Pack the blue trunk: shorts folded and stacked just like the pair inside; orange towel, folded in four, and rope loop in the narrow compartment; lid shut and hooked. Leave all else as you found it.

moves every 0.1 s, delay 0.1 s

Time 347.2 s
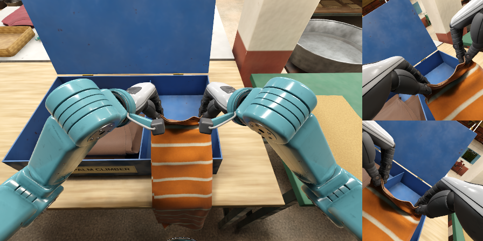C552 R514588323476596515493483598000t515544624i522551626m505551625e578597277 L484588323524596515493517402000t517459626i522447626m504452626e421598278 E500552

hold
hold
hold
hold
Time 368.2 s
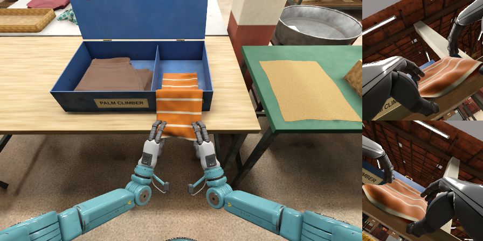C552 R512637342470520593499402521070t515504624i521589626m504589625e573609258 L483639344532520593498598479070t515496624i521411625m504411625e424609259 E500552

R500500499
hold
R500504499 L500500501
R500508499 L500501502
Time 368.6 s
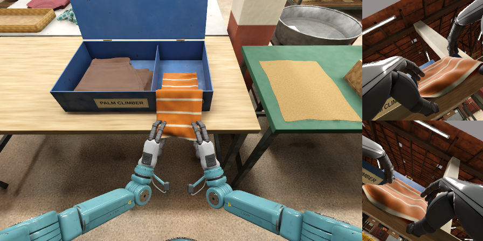C552 R512637342470520593499402521070t515504624i521589626m504589625e573609258 L483639344532520593498598479070t515496624i521411625m504411625e424609259 E500552

R500509502 L500501503
R500509505 L500501504
R500505509 L500500505
R500502511 L500500505
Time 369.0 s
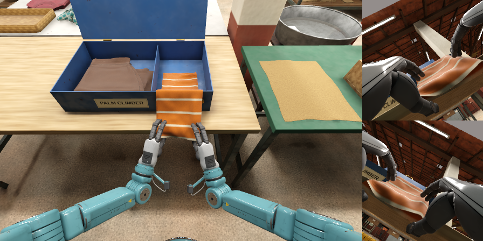C552 R512641343470520593499402520070t515504624i521589626m504589625e569609259 L483639346532520593498598479070t515496624i521411625m504411625e425609260 E500552

R500498511 L500498503
R500495509 L500497502
R500493505 L500497500
R501493501 L500497499
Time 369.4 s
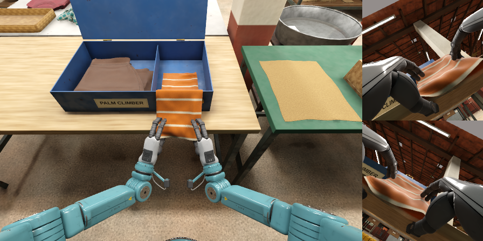C552 R512640347470520593499402521070t515504624i521589626m504589625e568608262 L483639347532520593498598479070t515496624i521411625m504411625e426609261 E500552

R500494497 L500497497
R500495495 L500496496
R500495494 L500495495
R500494494 L500494494
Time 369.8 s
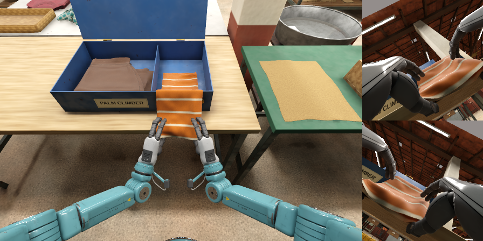C552 R512637346470520593499402521070t515504624i521589626m504589625e570608261 L483637346532520593498598479070t515496624i521411625m504411625e424609260 E500552

R500493493 L500493494
R500493493 L499493495
R500492493 L500492495
R500491494 L500491496
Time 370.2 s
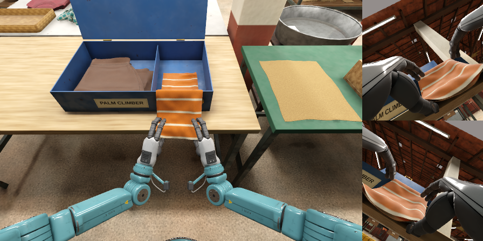C552 R512634343470520593499402521070t515504624i521589626m504589625e575609258 L483634343532521593498598479070t515496624i521411625m504411625e420609257 E500552

R500491495 L500491497
R500491497 L500491498
R500494499 L500494499
hold
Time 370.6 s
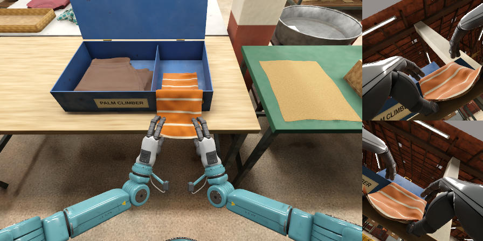C552 R512630341470520593499402521070t515504624i521589626m504589625e577608257 L483630342532520593498598479070t515496624i521411625m504411625e418609256 E500552

R500499500
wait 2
R500501500t500505500i500496500m500495500 L500501500t500495500i500505500m500504500
R500503500t500506500 L500502500t500494500m500505500
R500503500t500506500i500496500m500495500 L500503500i500505500m500505500
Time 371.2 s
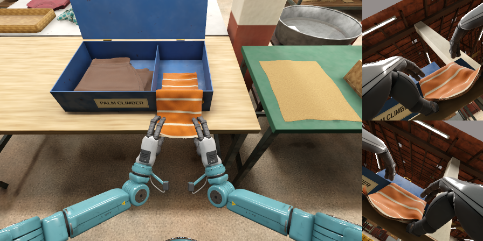C552 R512630341470520593499402521066t515506624i521587626m504587625e578608257 L483631342532520593498598479065t515493624i521413625m504413625e417609256 E500552

R500503500t500505500i500496500m500495500 L500503500t500495500i500505500m500505500
R500503500t500505500i500496500m500495500 L500503500t500496500i500505500m500505500
R500503500t500504500i500496500m500495500 L500503500t500496500i500505500m500505500
R500503499t500504500i500495500m500495500 L500503500t500496500i500505500m500505500
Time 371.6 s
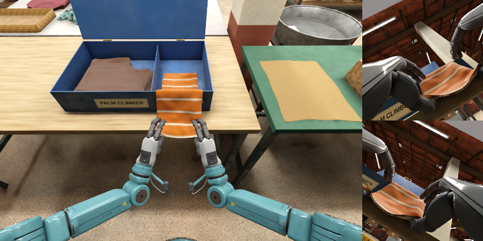C552 R512632341470520593499402521054t515513624i521582626m504581625e577609257 L483632342532520593498598479053t515488624i521420625m504419626e418609256 E500552

R500503499t500504500i500495500m500495500 L500503500t500496500i500505500m500505500
R500503500t500504500i500495500m500495500 L500503500t500496500i500505500m500505500
R500503500t500504500i500495500m500495500 L500503500t500496500i500505500m500505500
R500503500t500504500i500495500m500495500 L500503499t500496500i500505500m500505500
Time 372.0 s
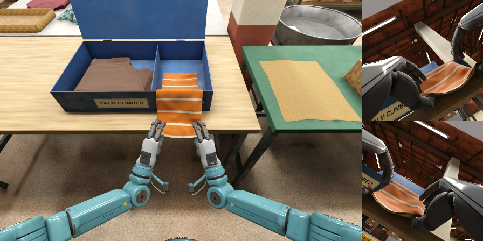C552 R512633341470520593499402521044t515517624i521577626m504575625e576609257 L483633342532520593498598479043t515483624i521426625m504425626e419609256 E500552

R500503499t500504500i500494500m500495500 L500502499t500496500i500505500m500505500
R500503499t500504500i500494500m500495500 L500503500t500496500i500505500m500506500
R500503500t500504500i500494500m500495500 L500503500t500496500i500505500m500506500
R500503500t500504500i500494500m500495500 L500503500t500496500i500505500m500506500
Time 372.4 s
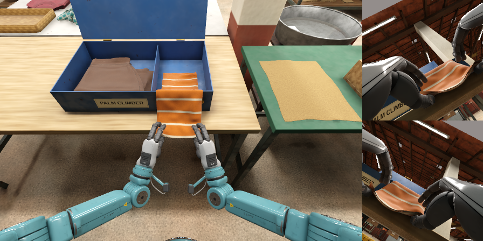C552 R512634341470520593499402521032t515522624i521569626m504568625e576609257 L483634342532520593498598479032t515479624i521432625m504432626e420609256 E500552

R500502500t500504500i500494500m500495500 L500503500t500495500i500505500m500506500
R500503499t500504500i500494500m500495500 L500502500t500495500i500505500m500506500
R500503500t500504500i500494500m500495500 L500502500t500495500i500505500m500506500
R500503500t500505500i500494500m500495500 L500503500t500495500i500505500m500506500
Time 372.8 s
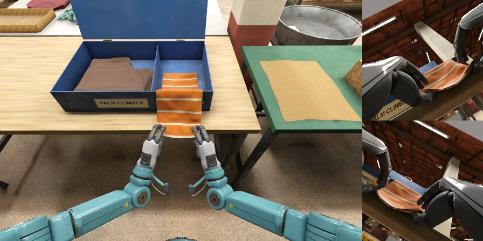C552 R512635341470520593499402521021t516526624i521562626m504562625e575609257 L483635342532520593498598479019t515473625i521438625m504440626e420609257 E500552

R500502500t500505500i500494500m500495500 L500503500t500495500i500505500m500506500
R500503499t500505500i500493500m500495500 L500503499t500495500i500505500m500506500
Rt499505500i500493500m500495500 L500503499t500495500i500506500m500506500
R500502500t499505500i500493499m500495500 Lt499495500i500506500m500506500
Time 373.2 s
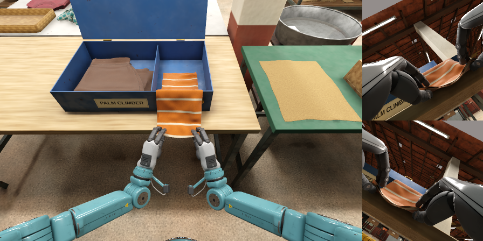C552 R512637340470520593499402521008t516532624i521555626m504556625e574609257 L483637342532520593498598479007t516467625i521444626m504447626e421609257 E500552

R500502500t500505500i500493498m500495500 L500502500t499495500i500506500m500506500
Rt500505500m500494500 Lt500494500i500506499
Rt500506500m500494500 Lt500493499i500506498
Rt500504499i500498500m500498499 Lt500495499i500503499m501504498
